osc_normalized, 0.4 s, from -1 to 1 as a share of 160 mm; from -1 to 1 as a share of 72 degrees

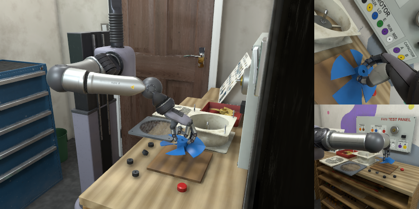R 497 -316 89, 4 1 -100, 99 16 4, 31, tips 13 18 104, 20 61 105, 5 61 105, -9 35 49. Base. Camera 717 -1015 463, -39 86 -33, 91 41 0

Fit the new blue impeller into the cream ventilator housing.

[0.011, 0.090, 0.283, 0.000, 0.000, 0.000, 0.60, 0.000, 0.000, 0.000, 0.000, 0.000, 0.000, 0.000, 0.000, 0.000, 0.000, 0.000, 0.000, 0.000, 0.000, 0.000]
